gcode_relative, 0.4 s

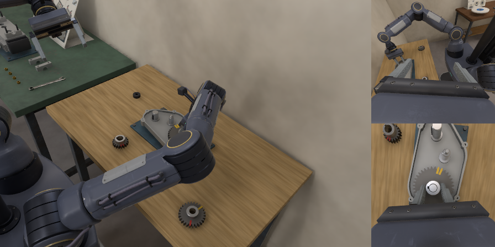R 570 -111 83, -7 37 -93, 98 21 1, 38. L 321 171 371, -15 -87 -47, -95 26 -18, 110. Base. Camera 14 -620 814, 54 50 -68, 71 -70 6

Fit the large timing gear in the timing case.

T1 G91 G1 X0.2 Y0.2 Z-5.4 A-0.1 B-0.1 C-0.1 S63.7
T2 G91 G1 X-0.3 Y-0.1 Z0.1
